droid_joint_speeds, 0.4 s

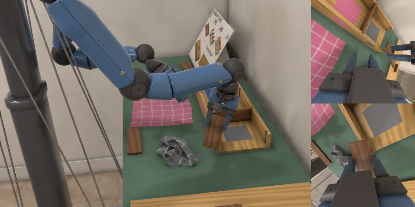R joints -13 23 70 12 -102 -55, 522 -69 118, -19 17 -97, 91 -33 -24, 53. L joints -12 -22 117 11 -57 33, 425 107 140, 58 -28 -77, 25 -83 49, 36. Torso joints 805. Base. Camera 280 -1188 825, 3 88 -47, 100 -7 -7

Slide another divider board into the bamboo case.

[-0.17, -0.11, 0.12, 0.42, -0.06, 0.81, 0.53, -0.01, -0.68, 0.30, 0.39, 0.72, 0.20, 0.62, 0.000, 0.000, 0.000, 0.000]
